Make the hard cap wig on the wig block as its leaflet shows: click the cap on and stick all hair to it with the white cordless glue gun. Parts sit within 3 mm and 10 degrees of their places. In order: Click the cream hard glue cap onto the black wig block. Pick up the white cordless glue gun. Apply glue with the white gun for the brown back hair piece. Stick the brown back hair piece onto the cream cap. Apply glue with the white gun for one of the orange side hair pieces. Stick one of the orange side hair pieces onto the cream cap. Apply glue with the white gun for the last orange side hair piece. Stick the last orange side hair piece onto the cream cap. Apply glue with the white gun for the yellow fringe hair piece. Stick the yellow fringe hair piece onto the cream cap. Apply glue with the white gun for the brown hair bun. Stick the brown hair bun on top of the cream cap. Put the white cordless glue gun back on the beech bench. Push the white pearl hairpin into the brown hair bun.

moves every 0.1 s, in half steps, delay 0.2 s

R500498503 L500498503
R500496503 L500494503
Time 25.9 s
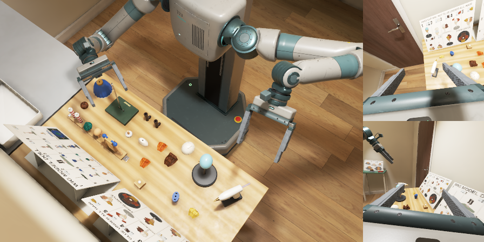C562 R421780429548507412412505453128e389833550 L553764363472573438422520559128e650733432

R500488503e500490500 L500488503e500490497
R500478503e500480500 L500476503e500480497
R500464503e502466501 L500464503e500466497
R500454503e502456501 L499454504e500454497
R499442504e498446499 L499442504e498446496
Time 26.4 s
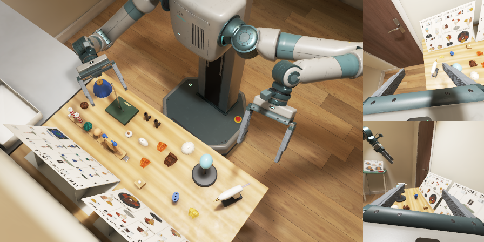C562 R421778429548507412412505453128e389831550 L553762363472573438422520559128e650731432

R499434504e496442495 L499432504e496444495
R500434503e495440494 L500432503e496446495
R500438503e498444496 L500438503e498446496
R500444503e498446499 L500444503e500446497
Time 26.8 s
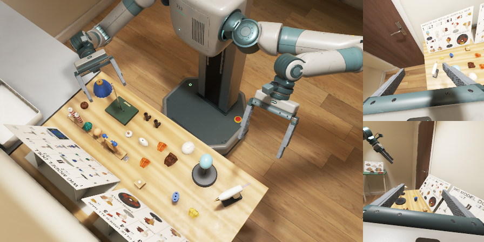C562 R421769429548507412412505453128e389823550 L553753363472573438422520559128e650723432

R500444503e500446500 L500444503e500448497
R500444503e500446500 L500442503e500446497
R500444503e502446501 L500444503e500446497
R500442503e500444500 L499442504e498444496
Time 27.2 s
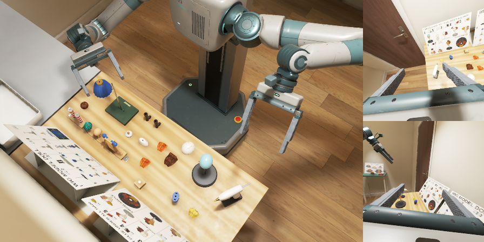C562 R421759429548507412412505453128e388813550 L553743363472573438422520559128e650714432

R499444504e500446500 L499444504e500446497
R499446504e500448500 L499446504e500448497
R499446504e500448500 L500446503e500448497
R500444503e501446498 L500444503e500448497
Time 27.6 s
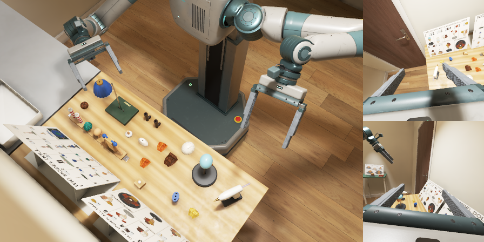C562 R421751429548507412412505453128e388804550 L553735363472573438422520559128e649704432

R500442503e501446498 L500442503e500446497
R500444503e501446498 L500444503e500446497
R500444503e500446500 L499442504e500446497
R500446503e502448501 L501444506e498446499
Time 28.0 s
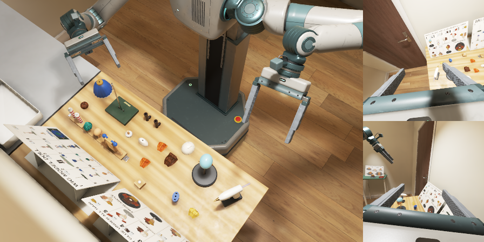C562 R421742429548507412412505453128e389795550 L553726363472573438422520559128e650696432

R499444504e500446500 L501444506e500446497
R499444504e500446500 L500444503e500446497
R499444504e500446500 L500442503e498446496
R500448503e502448501 L500446503e500446497
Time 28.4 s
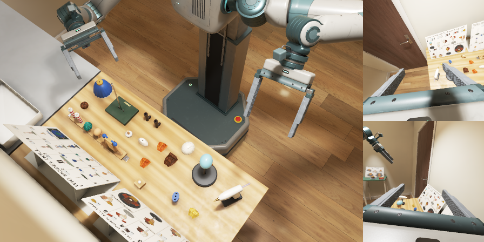C562 R421733429548507412412505453128e389785550 L553717363472573438422520559128e650686432

R500454503e505452504 L499454504e500448500
R500466503e506462505 L499466504e500456500
R500478503e505476504 L500478503e500472500
L500486503
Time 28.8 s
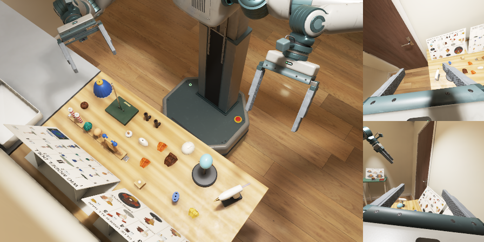C562 R421723429548507412412505453128e389777550 L553707363472573438422520559128e650677432

L500492503
hold
R499496504
hold
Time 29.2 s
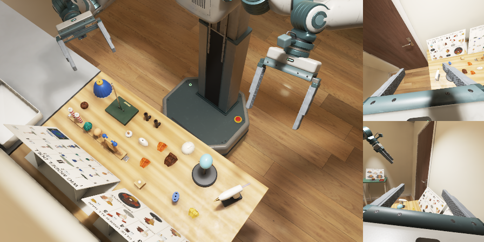C562 R421721429548507412412505453128e389774551 L553705363472573438422520559128e650673432

hold
B501503504
B504513515
B507526530
B510538544
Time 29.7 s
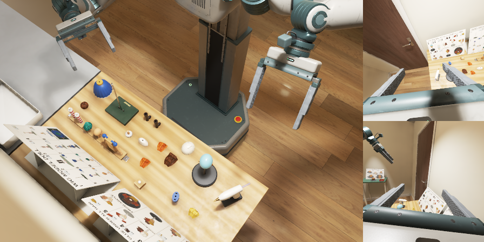C562 R421721429548507412412505452128e389773550 L553705363472573438422520559128e650674433

B512548555
B513555562
B514558566
B513557565
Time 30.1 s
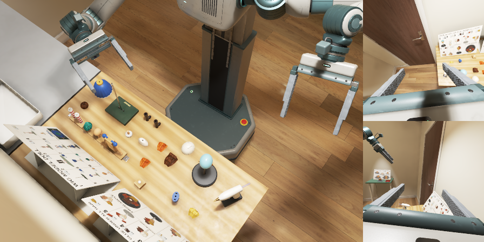C562 R443721404559507419419506441128e397773519 L582704355481573435415521548128e670674436

B512552560
B510544552
B509534540
B506521525
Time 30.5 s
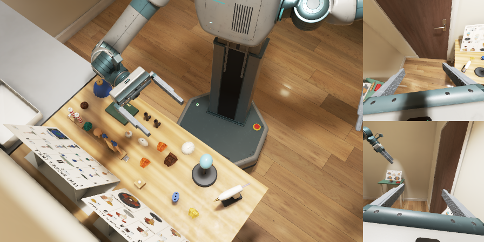C562 R486721370573508432432505427128e416773475 L632705349493573432407520531128e701673447

hold
hold
hold
hold
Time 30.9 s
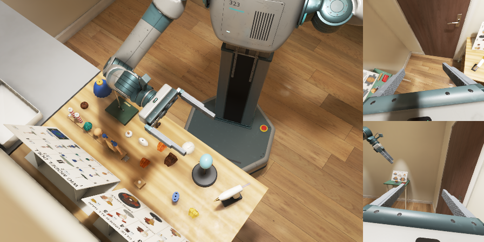C562 R505721358579508439438505422128e426773458 L652705350498573432405520523128e712673453

hold
hold
R504498501
hold
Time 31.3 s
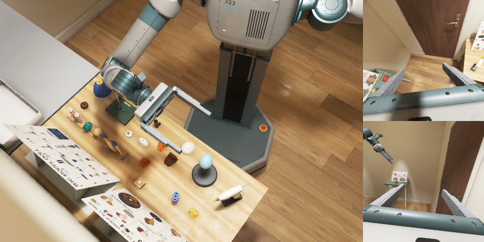C562 R503721360579507439438505422128e426773458 L650704351499573432405520523128e712673453

hold
hold
hold
hold
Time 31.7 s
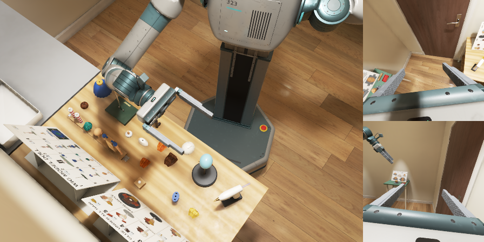C562 R504721359579507439438505422128e426773458 L651705350499573432405520523128e712673453

hold
R499532514516504502460 L477526500508510493460
R498568529533508503460 L451554498517522485460
R497608546552514505462 L424588494527538478466
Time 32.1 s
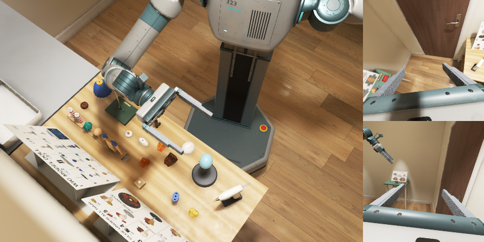C562 R503721359578507438438505422128e426773458 L651705350499573432405520523128e712673453

R495632552564520506500 L408606492532546475500
R495638555565524507500 L403614491534550476500
R497634553564526506500 L406612493533550477500
R497634556562530508500 L408610494532552479500e440658319
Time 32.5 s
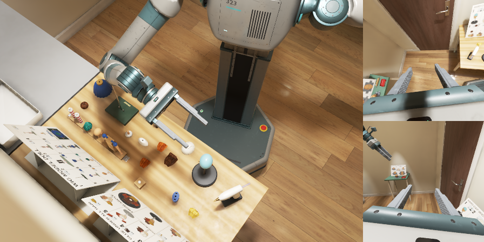C562 R503736365574525437433522430078e423773465 L640717349496582443413526543076e711678435

R496638560562534508500 L402612495532554482500e419654333
R494644564563540511500e527530518 L396616493533558483500
R491646567563544511500 L394618493534562486500
R491646567560548511500 L391620494533564490500
